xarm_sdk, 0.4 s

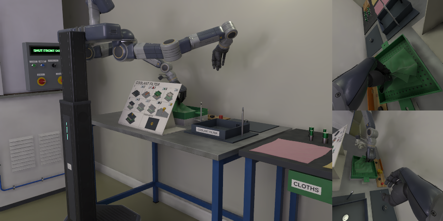R 449 -550 1213, 10 14 -98, 57 80 18, 25, tips 15 27 124, 21 67 125, 4 67 125, -13 67 121, -27 69 110. L 508 -202 983, 15 20 -97, -19 97 17, 0, tips 18 -47 125, 23 -58 128, 5 -49 126, -13 -47 122, -28 -49 110. Base. Camera -905 -1586 1270, 67 72 -17, 73 -69 -1
right.set_servo_cartesian([448.8, -549.6, 1213.1, 169.8, 0.0, 144.7])
right.set_gripper_position(222)
right.move_thumb(14.8, 26.8, 124.0)
right.move_index(21.1, 67.2, 124.9)
right.move_middle(4.4, 66.6, 124.8)
right.move_ring(-12.6, 67.0, 121.3)
right.move_little(-27.4, 69.4, 109.5)
left.set_servo_cartesian([507.9, -201.9, 983.0, 170.1, 10.6, -170.5])
left.set_gripper_position(0)
left.move_thumb(17.5, -47.1, 124.5)
left.move_index(22.8, -57.7, 127.5)
left.move_middle(4.5, -48.9, 126.0)
left.move_ring(-12.8, -47.2, 121.7)
left.move_little(-27.7, -49.2, 109.5)
base.move(0.0, 0.0, 0.0)

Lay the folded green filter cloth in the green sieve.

right.set_servo_cartesian([448.8, -549.7, 1213.0, 169.8, 0.0, 144.7])
right.set_gripper_position(220)
right.move_thumb(14.7, 26.9, 124.0)
right.move_index(21.1, 67.0, 124.9)
right.move_middle(3.8, 67.2, 124.5)
right.move_ring(-12.1, 66.9, 121.7)
right.move_little(-27.3, 69.4, 109.5)
left.set_servo_cartesian([509.8, -202.3, 980.4, 170.0, 10.7, -170.5])
left.move_thumb(22.2, -92.0, 95.8)
left.move_index(18.2, -26.4, 112.4)
left.move_middle(4.9, -35.1, 118.3)
left.move_little(-27.6, -50.1, 108.7)
base.move(0.1, -0.1, 0.0)
